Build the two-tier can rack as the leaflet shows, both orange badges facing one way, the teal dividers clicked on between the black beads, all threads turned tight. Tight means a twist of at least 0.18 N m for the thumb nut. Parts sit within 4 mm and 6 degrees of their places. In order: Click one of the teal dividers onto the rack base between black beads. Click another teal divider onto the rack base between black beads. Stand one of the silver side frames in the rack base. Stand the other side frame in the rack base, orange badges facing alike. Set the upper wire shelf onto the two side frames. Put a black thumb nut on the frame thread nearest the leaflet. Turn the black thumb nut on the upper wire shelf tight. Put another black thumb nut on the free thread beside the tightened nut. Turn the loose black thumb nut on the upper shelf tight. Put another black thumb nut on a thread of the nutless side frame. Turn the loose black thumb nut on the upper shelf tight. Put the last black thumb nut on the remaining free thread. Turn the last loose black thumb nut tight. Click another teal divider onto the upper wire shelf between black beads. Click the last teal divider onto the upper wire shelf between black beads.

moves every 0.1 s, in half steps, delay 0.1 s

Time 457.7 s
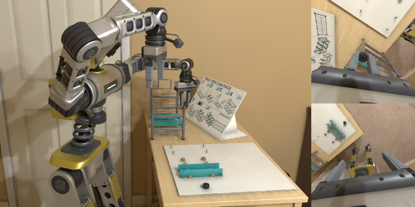C518 R499566519500600500470500405110e450525468 L539632663500600501404500470024e472582690

L500498500500618500500
L500498500500618500500
L500498500500618500500
L500498500500618500500
L500498500500616500500e500504498
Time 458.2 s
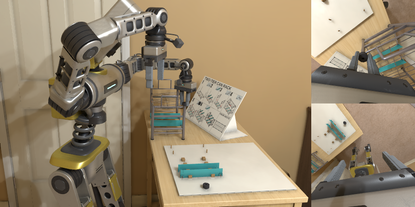C518 R499566519500600500470500405110e450525468 L539632663501600500431500572024e472582690

L500498500500616500500
L500498500500610500500
L500498500500570500500
hold
hold
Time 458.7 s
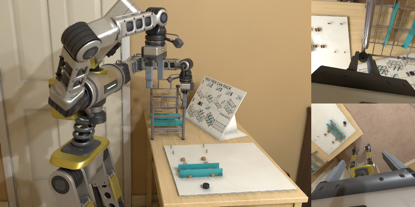C518 R499566519500600500470500405110e450525468 L539632663501600500509500600024e472582690

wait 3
L500496500
hold
hold
L500496500500498500512
L500496500500490500500
L500496500500450500500
L498500500500406500500e500506498
